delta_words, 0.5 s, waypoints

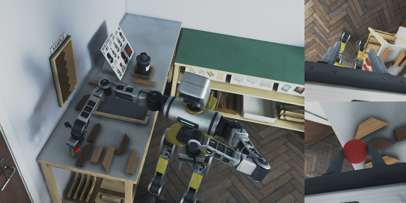R -356 1387 1064, -23 97 10, 42 1 91, 58. L 244 1163 797, 0 100 0, -98 0 20, 69. Base. Camera 1506, 4 68 73, 100 -6 0

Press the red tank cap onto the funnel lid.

R right 167 up 44 near 50 cw 16 close 7 L right 0
